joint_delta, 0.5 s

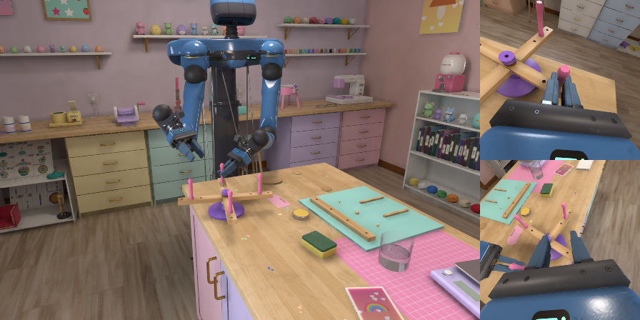R joints 31 28 106 45 -96 141, 631 -363 230, 71 39 -59, 48 -87 0, 40. L joints -32 26 82 42 -69 131, 544 -237 109, 15 -83 -54, -98 -18 0, 12. Torso joints 587. Base. Camera 1721 -613 594, -88 34 -33, 36 93 -1

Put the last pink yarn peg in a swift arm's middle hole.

R500501499500499500500 L500499496498500499544 B500500500
